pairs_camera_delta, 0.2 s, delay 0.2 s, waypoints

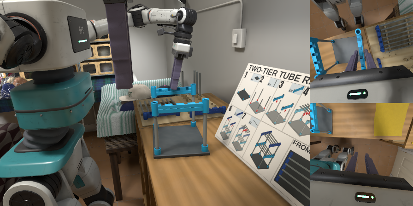R -48 -40 344, 6 95 32, 6 31 -95, 30. L 75 -70 856, -15 94 31, -3 -32 95, 27. Base. Camera 406, -6 -95 -32

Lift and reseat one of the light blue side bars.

R: position x=+0 y=-1 z=-1 rotation rx=+0.2 ry=+0.3 rz=+0.2 | L: position x=-2 y=-19 z=-70 rotation rx=+0.0 ry=-0.2 rz=+0.0 | base forward=-1 left=+0 turn_left=+0.0
